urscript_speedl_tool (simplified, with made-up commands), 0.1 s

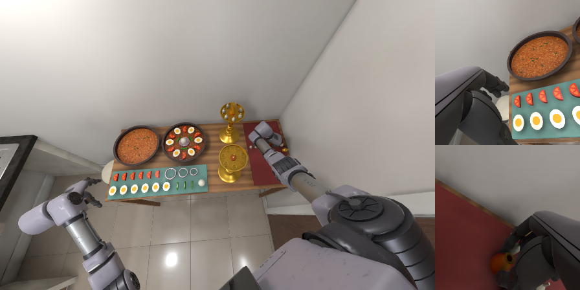R 371 897 439, 3 100 0, 100 -3 -8, 11, tips 13 28 124, 22 64 125, 5 44 67, -11 40 59, -27 38 54. L -538 681 82, 6 100 -4, 47 -7 -88, 96, tips 15 12 123, 26 -105 124, 5 -106 125, -16 -106 122, -40 -102 103. Base. Camera 1744, 0 90 43, 100 0 0

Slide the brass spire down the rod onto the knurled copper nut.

right: speedl(in_tool([0.002, -0.001, -0.013, 0.00, 0.00, 0.00]), a=5)
right: rq_move(255)
right: set_thumb([0.000, 0.000, 0.000])
right: set_index([0.000, 0.000, 0.000])
right: set_middle([0.000, 0.000, -0.017])
right: set_ring([0.000, 0.000, 0.000])
right: set_little([0.000, 0.010, -0.011])
left: speedl(in_tool([0.000, 0.000, 0.000, 0.00, 0.00, 0.00]), a=5)
left: rq_move(0)
left: set_thumb([0.000, 0.000, 0.000])
left: set_index([0.000, 0.000, 0.000])
left: set_middle([0.000, 0.000, 0.000])
left: set_ring([0.000, 0.000, 0.000])
left: set_little([0.000, 0.000, 0.000])
set_base([0.000, 0.000, 0.00])
